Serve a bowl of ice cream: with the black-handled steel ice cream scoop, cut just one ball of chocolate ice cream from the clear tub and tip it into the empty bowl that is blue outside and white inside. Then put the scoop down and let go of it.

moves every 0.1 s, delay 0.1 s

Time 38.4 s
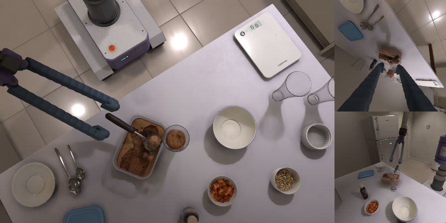C580 R457706281573559465523528593063e386538347

R484502516484493503503
R485502515483493503500
R485503514483493503500
R487504513484494503500
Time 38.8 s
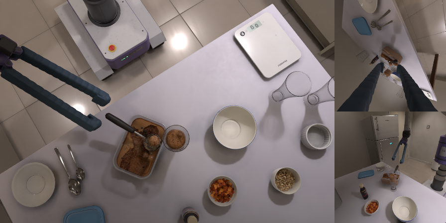C580 R450707287574552457512552585066e376544346

R489504511484494503503
R491506509483494504500
R494508507483494504500
R498510505483495503500
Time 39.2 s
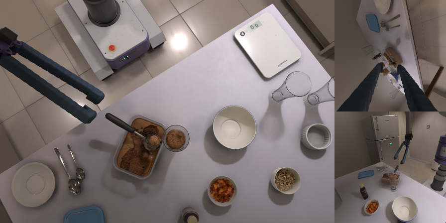C580 R446710291575545452502571570069e367554343

R499511502483495503500
R501513500483495504500
R504514499483496504500
R506515497483497504500
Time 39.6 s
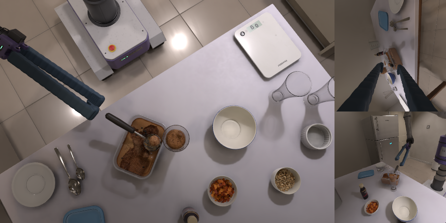C580 R447717291577536447494587549069e362570337

R506515496483497504500
R505512497486497503500
R504509498490498502500
hold
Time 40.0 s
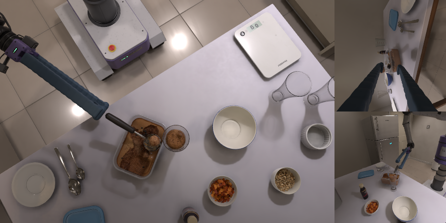C580 R449723289578528444488595530069e361585333

R501500500
hold
hold
R508500495500500501497
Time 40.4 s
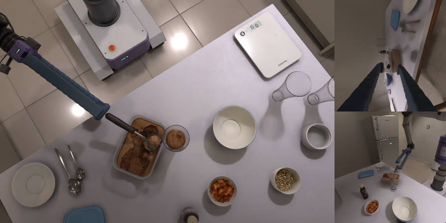C580 R450723289578528443488595529069e361586332

R516501489500499502495
R521502485500499503500
R522502485500499503500
R520502486500500503500
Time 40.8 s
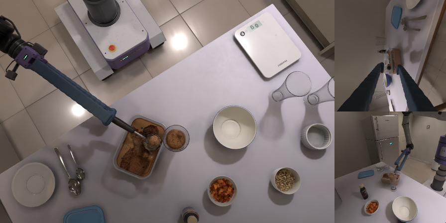C580 R458724283578530445484594529064e372584329

R517502489
R509500494500500501500
R503499499500500501497
hold
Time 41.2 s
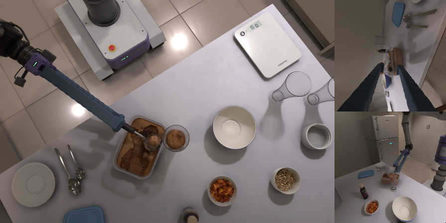C580 R463725280577532445482594529064e379583328

R500499501500501500460
R499498500500500500460
R499498501500500500460
R499499501500500500478
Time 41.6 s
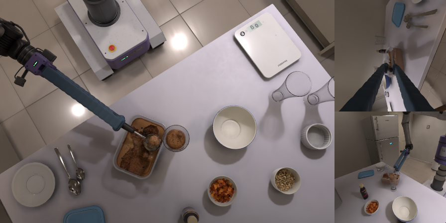C580 R463725280577532445482594529021e379582328

hold
hold
hold
hold
R499490499500499501500
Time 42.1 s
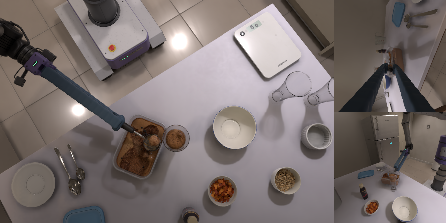C580 R463725280577532445482594529021e379583328

R497480497499497503500
R494477491498492506500
R491480485498488509500
R489484481498486511500
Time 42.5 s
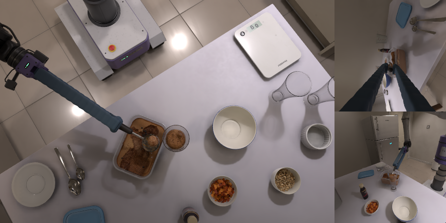C580 R460718276580538453471592525021e378569333

R490485481497486512500
R491485482496487511500
R492486482496488511500
R494486482496488511500
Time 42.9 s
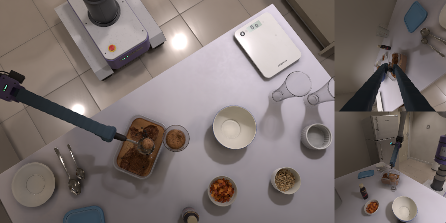C580 R456712268581550468451587512021e380557337

R496486482496487511500
R497486482496487511500
R497486483496487511500
R499486484496488511500
